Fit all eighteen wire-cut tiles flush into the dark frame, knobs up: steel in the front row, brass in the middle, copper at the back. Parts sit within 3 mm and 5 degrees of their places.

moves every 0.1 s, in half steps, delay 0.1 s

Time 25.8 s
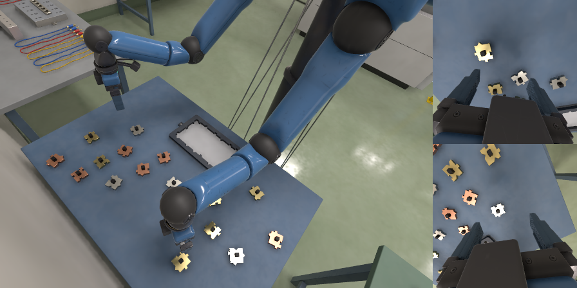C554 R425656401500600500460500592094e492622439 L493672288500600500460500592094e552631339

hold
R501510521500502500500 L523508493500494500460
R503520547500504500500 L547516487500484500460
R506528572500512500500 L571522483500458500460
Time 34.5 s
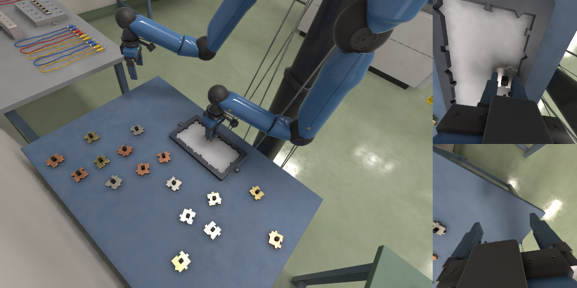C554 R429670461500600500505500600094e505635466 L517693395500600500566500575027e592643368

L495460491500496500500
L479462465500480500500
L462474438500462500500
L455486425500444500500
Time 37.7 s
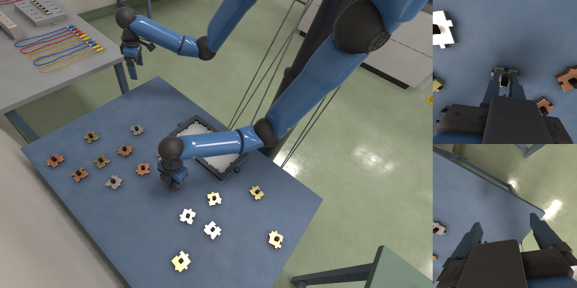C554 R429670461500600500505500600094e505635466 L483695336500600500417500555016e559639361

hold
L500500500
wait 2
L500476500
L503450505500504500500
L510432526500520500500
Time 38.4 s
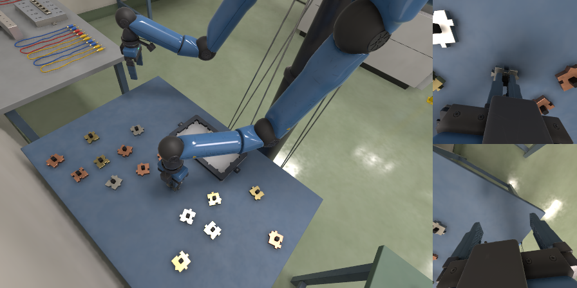C554 R429670461500600500505500600094e505635466 L483693336500600500417500555012e559639361

L521430550500536500500
L529452575500556500500
L538478593500572497500
L541494598498580499500
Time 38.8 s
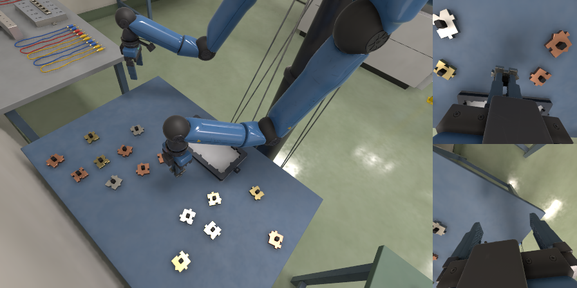C554 R429670461500600500505500600094e505635466 L487680347499600500435500576012e563640364

L541498598500582500500
L540500597503580500500
L539500598501580498500
L540500600501582498500
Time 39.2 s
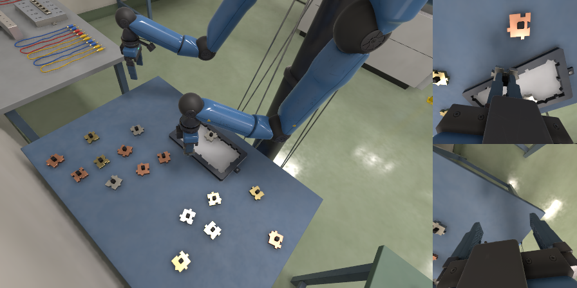C554 R429670461500600500505500600094e505635466 L496679368500600500491500600012e573643370

L541500598501580498500
L540502597502574501500
L538508593502564501500
L530522574501542498500
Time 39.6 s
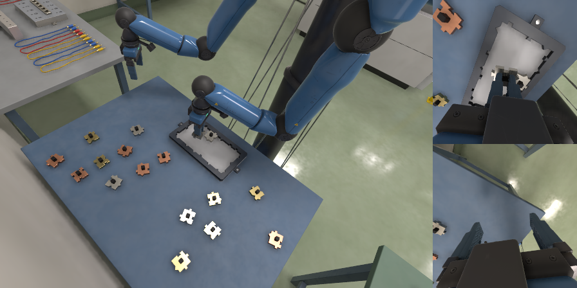C554 R429670461500600500505500600094e505635466 L504680390500600499549501587012e579643372

L521536550501522498500
L510538526
L504532508502502501500
L500518500
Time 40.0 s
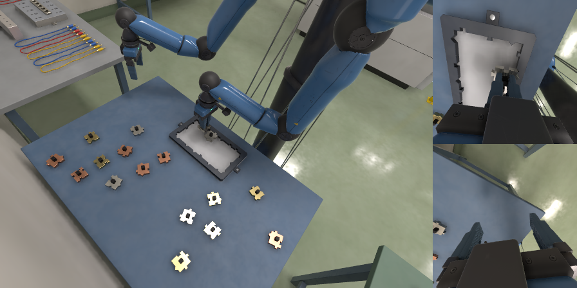C554 R429670461500600500505500600094e505635466 L509686402500600500566500575012e581643372

L500504500
hold
hold
L500502500
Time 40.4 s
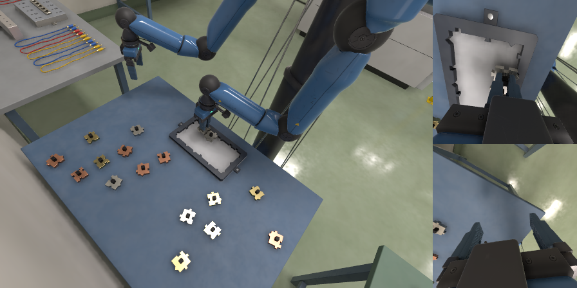C554 R429670461500600500505500600094e505635466 L509689402500600500566500575012e582644371

L499506502
L502510501
L502510501
L500512500
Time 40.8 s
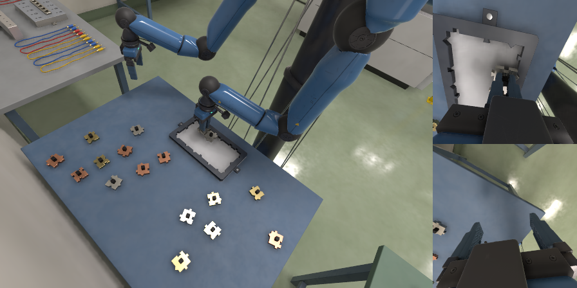C554 R429670461500600500505500600094e505635466 L509691402500600500566500575012e582644371

L500512500
hold
L500500500
hold
hold
L500500500500500500515
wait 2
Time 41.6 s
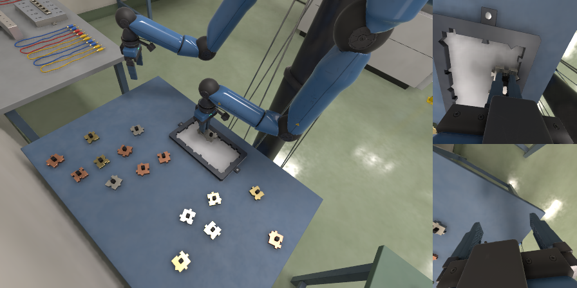C554 R429670461500600500505500600094e505635466 L509693402500600500566500575012e582644371

hold
hold
hold
hold
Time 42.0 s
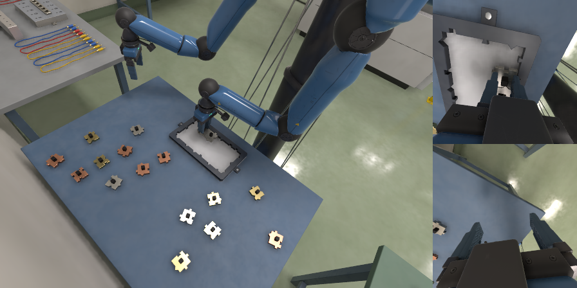C554 R429670461500600500505500600094e505635466 L509693402500600500566500575027e582644371

hold
L501478493
L500456482
L495460449
L490476414
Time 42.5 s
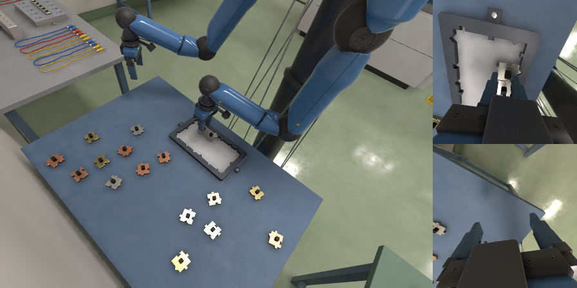C554 R429670461500600500505500600094e505635466 L509688401500600500566500575027e582644371

L489490396498502499500
L487498392
L487500392500502500500
L487500392
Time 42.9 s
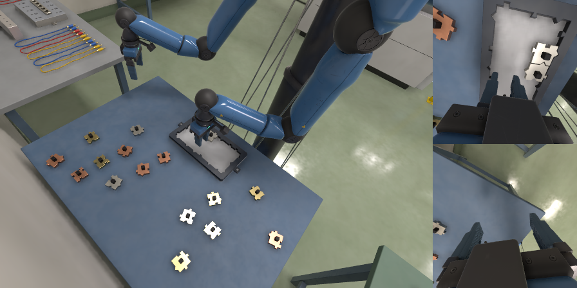C554 R429670461500600500505500600094e505635466 L506685376500600501567499574027e584644370

L487500392497502500500
L489500390497504500500
L489500390
L486500391497502500500
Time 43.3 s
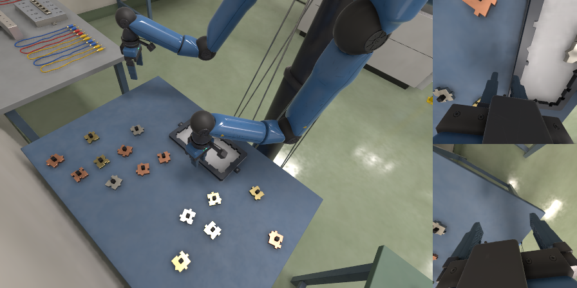C554 R429670461500600500505500600094e505635466 L504685352500600501569499573027e581643369

L486500391
L486500391498502499500
L487500392
L489500390497502500500
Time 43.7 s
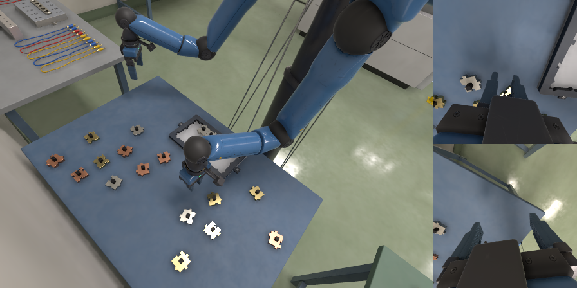C554 R429670461500600500505500600094e505635466 L502685331500600501569499572027e573642363

L487498389497504500500
L486498391
L487500392499502502500
L487500392499502502500
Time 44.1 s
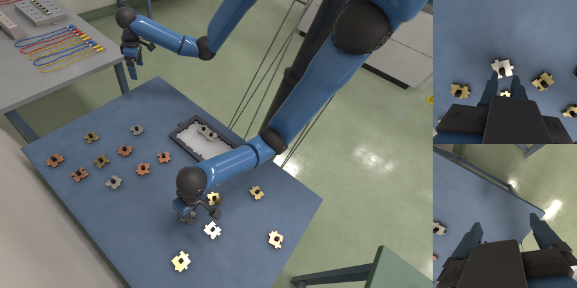C554 R429670461500600500505500600094e505635466 L499685304500600501571499571027e563639353

L487498392
L486500396497502500500
L489504409
L491508426
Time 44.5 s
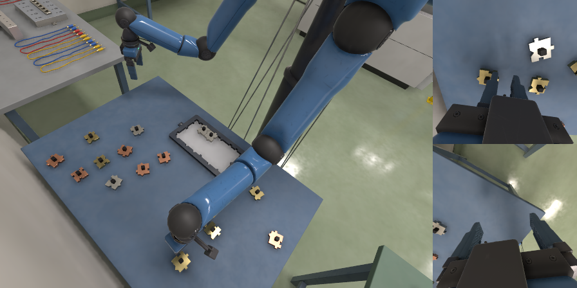C554 R429670461500600500505500600094e505635466 L497685284500600501572500570027e554632339

L495514449
L497518472
L499512489
hold
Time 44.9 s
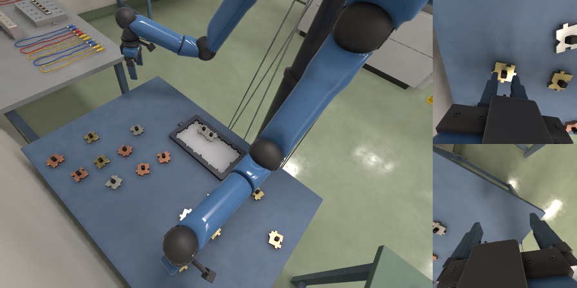C554 R429670461500600500505500600094e505635466 L496689271500600500572500570027e550626330

L499500502500500500500
hold
hold
L500512500
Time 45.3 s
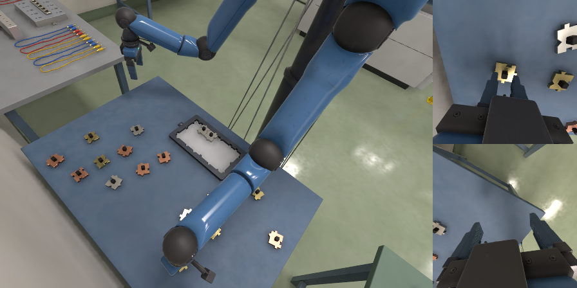C554 R429670461500600500505500600094e505635466 L495689271500600500572500570027e550626330

L500526500500500500495
L500528500
L500522500
L500512500
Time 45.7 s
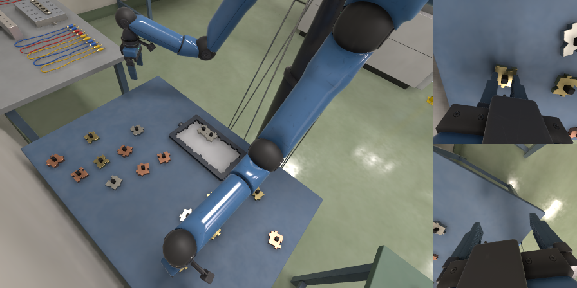C554 R429670461500600500505500600094e505635466 L495694271500600500572500570027e549625330

hold
hold
L500498500500500500477
hold
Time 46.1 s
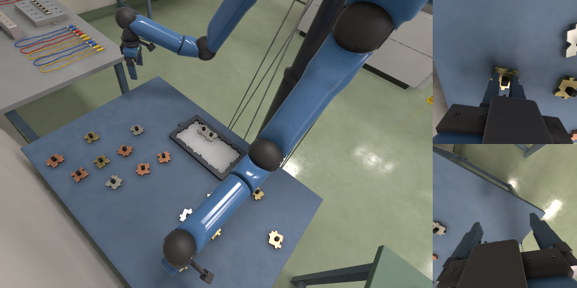C554 R429670461500600500505500600094e505635466 L495695271500600500572500570016e549625329

hold
hold
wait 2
L502476501
L503450505500498500500
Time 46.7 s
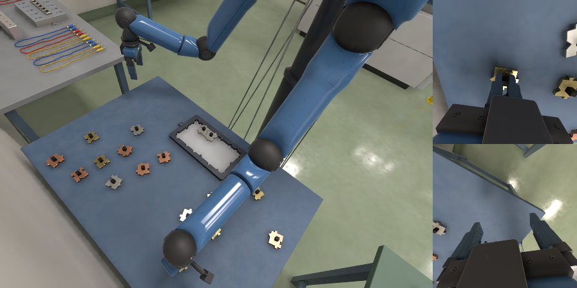C554 R429670461500600500505500600094e505635466 L495695271500600500572500570012e549625329

L508434525500492500500
L517430552500482500500
L525452577500470500500
L531478595501458498500
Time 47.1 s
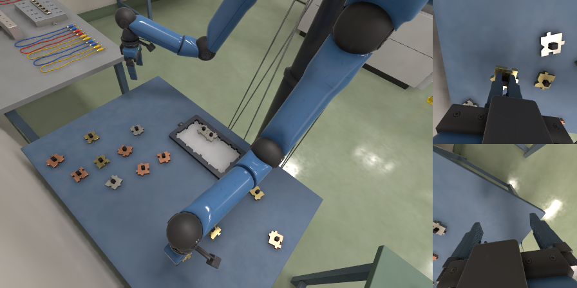C554 R429670461500600500505500600094e505635466 L498681279499600499564501577012e553630335

L533494602501450498500
L533500602500448500500
L533500602502446501500
L534500600503444500500
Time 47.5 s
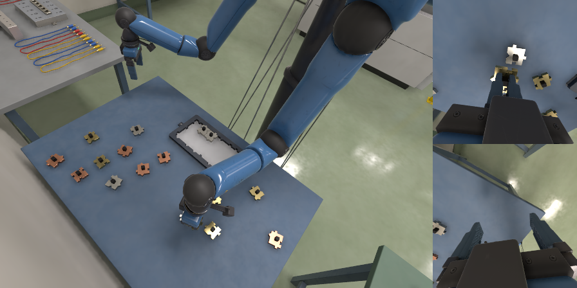C554 R429670461500600500505500600094e505635466 L505679301500600499532501595012e563638350

L533500599501446498500
L533500602501446498500
L533500602502444501500
L533500602502444501500
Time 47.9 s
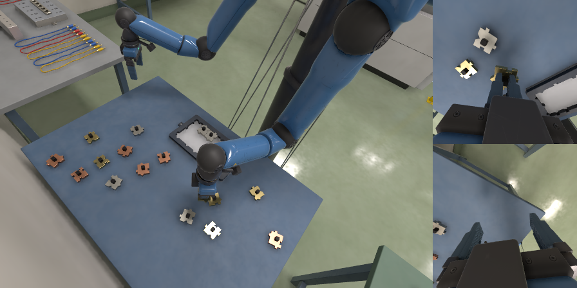C554 R429670461500600500505500600094e505635466 L511679321500600499496501600012e575643363

L533500602501446498500
L533500602501446498500
L532500601502446501500
L532502601502448501500
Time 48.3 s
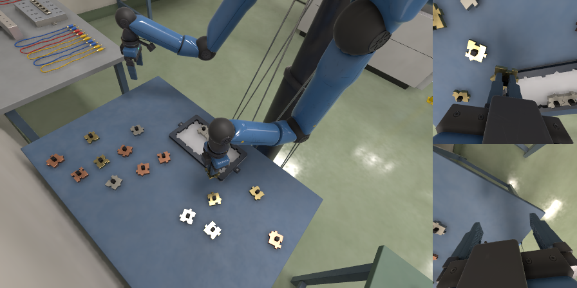C554 R429670461500600500505500600094e505635466 L518679343500600499455501590012e589644371

L532504601503456500500
L531510595503466500500
L525524574503478500500
L516536549502488501500
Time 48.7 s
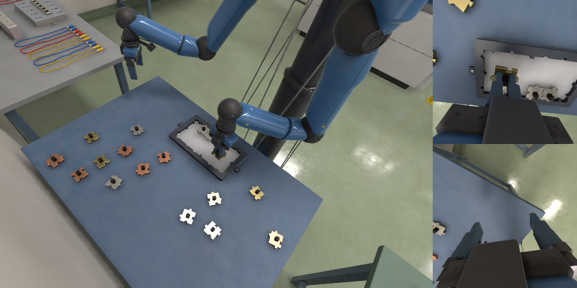C554 R429670461500600500505500600094e505635466 L525681367500600499427500569012e601642371

L510538526
L502532510
L499518502
L500506500
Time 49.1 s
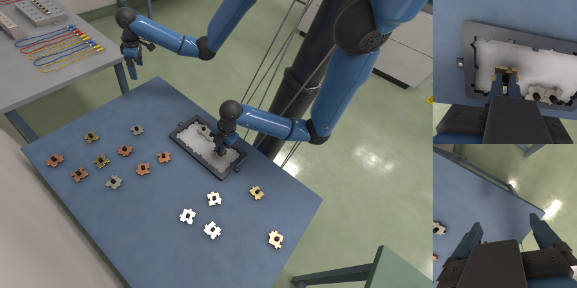C554 R429670461500600500505500600094e505635466 L527689372500600500425500566012e606642369

hold
hold
L500500500
L500504500
L500508500
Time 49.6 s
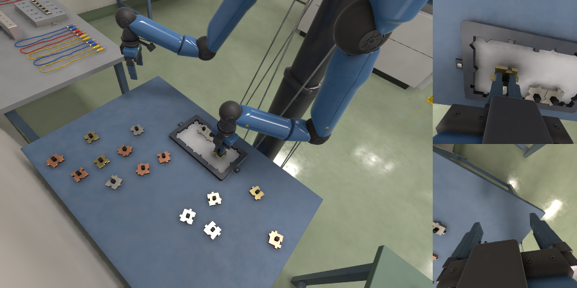C554 R429670461500600500505500600094e505635466 L527689372500600500425500566012e606641369

L502512501
L502514501
L500512500
hold
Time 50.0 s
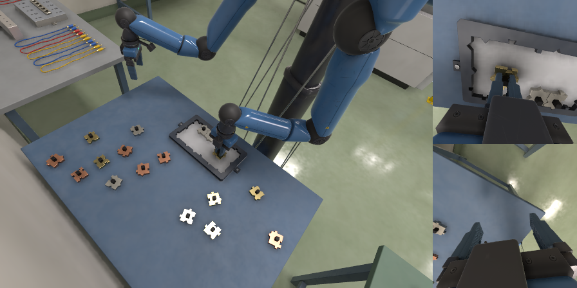C554 R429670461500600500505500600094e505635466 L527692372500600500425500566012e606641369

hold
L500500500500500500515
hold
hold
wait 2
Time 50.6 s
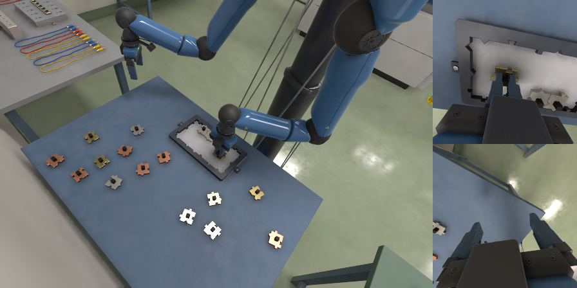C554 R429670461500600500505500600094e505635466 L527693372500600500425500566016e606641369

hold
hold
hold
L501480498
L499462489500502500500
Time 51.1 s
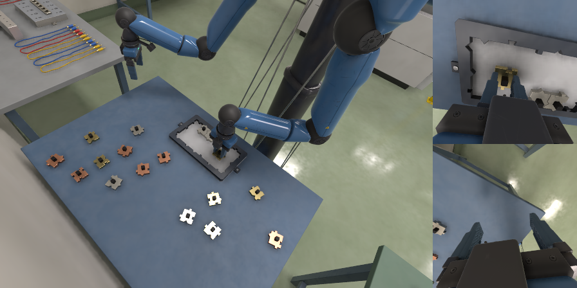C554 R429670461500600500505500600094e505635466 L527693372500600500425500566027e606641369

L494462459500512500500
L491472428498522499500
L489484412498532499500
L489494406500538500500
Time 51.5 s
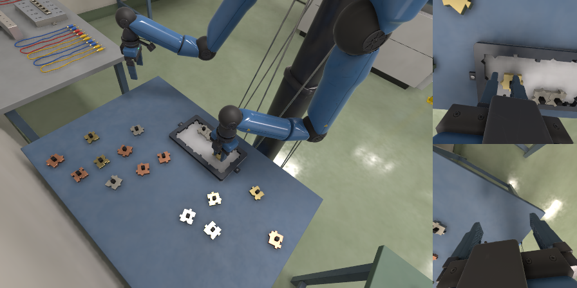C554 R429670461500600500505500600094e505635466 L525685361500600500434500575027e604642372

L489500403498540499500
L487500405498540499500
L489500409498540499500
L491502413497538500500
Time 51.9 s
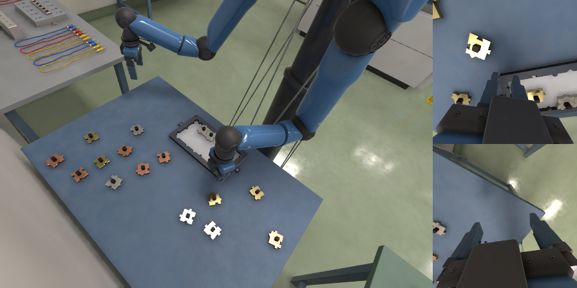C554 R429670461500600500505500600094e505635466 L523685340500600501459499591027e595643373

L492508424497528500500
L492512440498518499500
L495516462
L496518479499504502500
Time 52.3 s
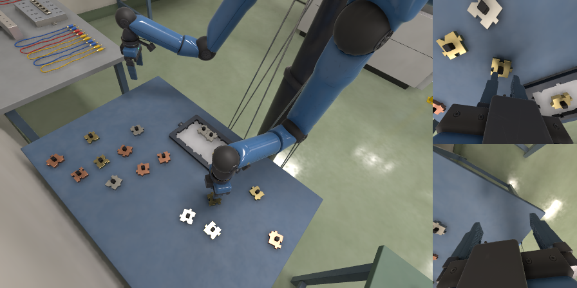C554 R429670461500600500505500600094e505635466 L521687325500600500477500597027e586644370

L499512492
hold
hold
hold
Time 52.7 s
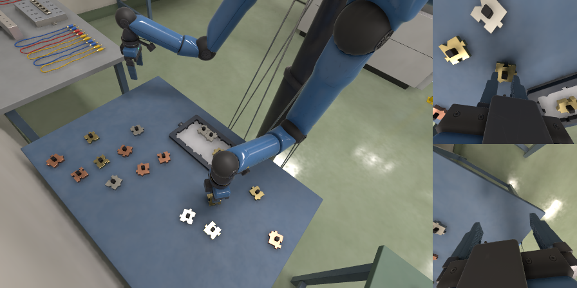C554 R429670461500600500505500600094e505635466 L521689323500600500478500598027e585644369

L500512500
L501524498500498497495
L503526500
L500522500500500500500
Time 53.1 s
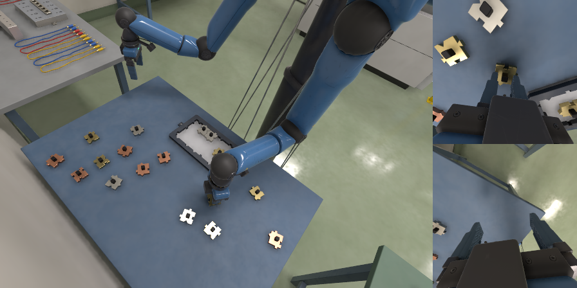C554 R429670461500600500505500600094e505635466 L521693323501600500477500597027e585644369

L500514500
hold
hold
L502498501500500500477
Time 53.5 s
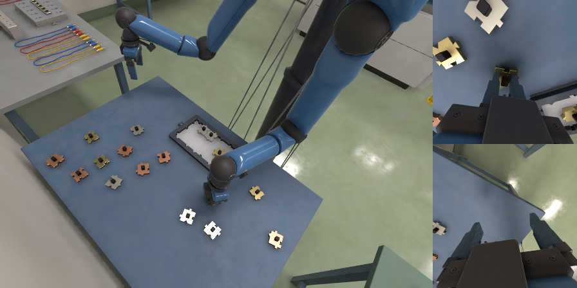C554 R429670461500600500505500600094e505635466 L521695323501600500478500597022e585644369

hold
L500500500
hold
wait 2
L500476500
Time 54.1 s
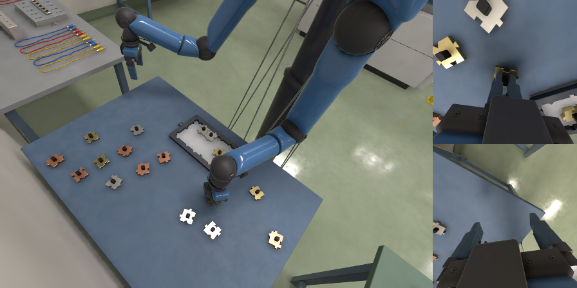C554 R429670461500600500505500600094e505635466 L521695323501600500478500597012e586644369

L498450506500494500500
L492432529500476500500
L487430554500456500500
L482452573500436500500
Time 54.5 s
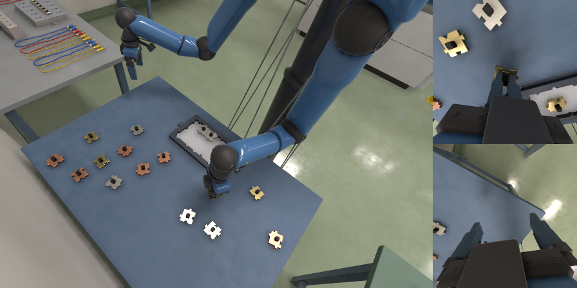C554 R429670461500600500505500600094e505635466 L520684327501600500465501594012e585644369

L479478583502422501500
L478494588502416501500
L478498588502416501500
L478500588503416500500
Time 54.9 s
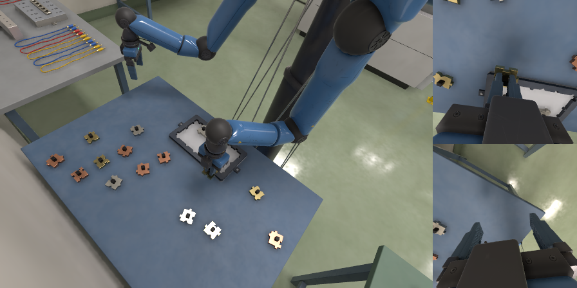C554 R429670461500600500505500600094e505635466 L515679346500600499419501558012e587644370

L478500588503414500500
L475500588502414501500
L475500588502414501500
L476498589502414501500
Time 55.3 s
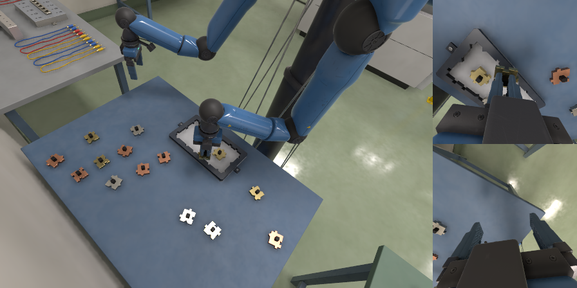C554 R429670461500600500505500600094e505635466 L510680365500600500400500497012e587644370

L476498589502416501500
L475502591503420500500
L475508591503428500500
L481522574502450501500
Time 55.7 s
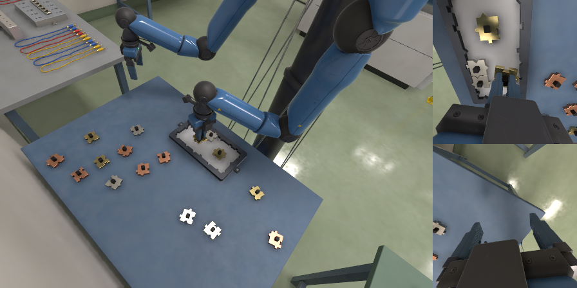C554 R429670461500600500505500600094e505635466 L504680384500600501421501439012e581643371

L487536554502472501500
L493538531502488501500
L497532510
L500518500
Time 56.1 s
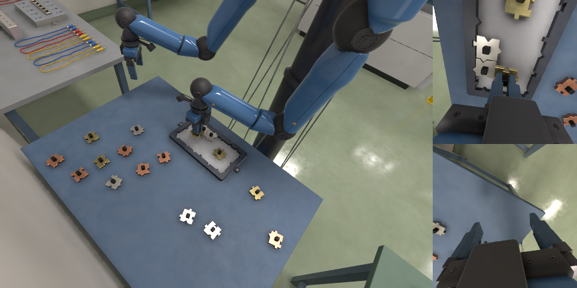C554 R429670461500600500505500600094e505635466 L502687394500600501434500425012e578643372

hold
hold
hold
L502502501
L502506501
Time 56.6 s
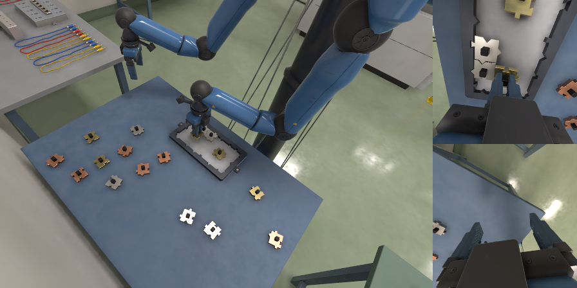C554 R429670461500600500505500600094e505635466 L502689394499600501434500425012e578643372

L501510498
L501512498
L500512500
L499510502
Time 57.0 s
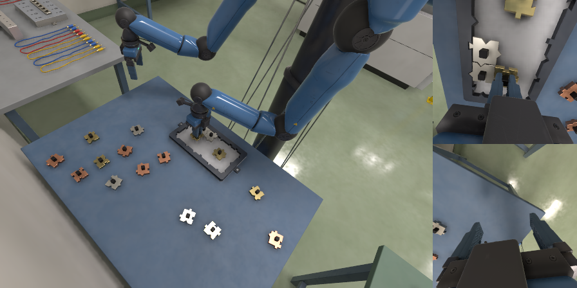C554 R429670461500600500505500600094e505635466 L502692394499600501434500425012e579643372

L500506500
hold
hold
L500500500498500499515
hold
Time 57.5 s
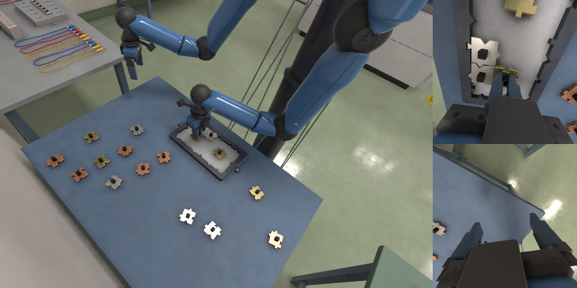C554 R429670461500600500505500600094e505635466 L502693394499600501434500425012e579643372

hold
hold
hold
hold
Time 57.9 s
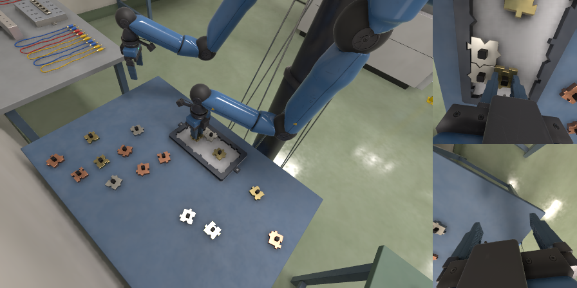C554 R429670461500600500505500600094e505635466 L502693394500600500434500425027e578643372

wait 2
L503478497
L504458485500502500500
L508462452500510500500
L513474420500520500500
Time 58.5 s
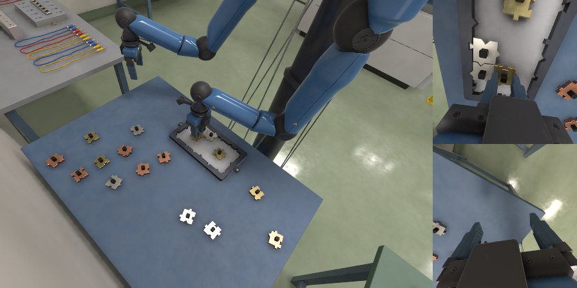C554 R429670461500600500505500600094e505635466 L502688393500600500433500426027e578643372

L517488406500534500500
L520496400500546500500
L519500397500552500500
L518500399498556499500
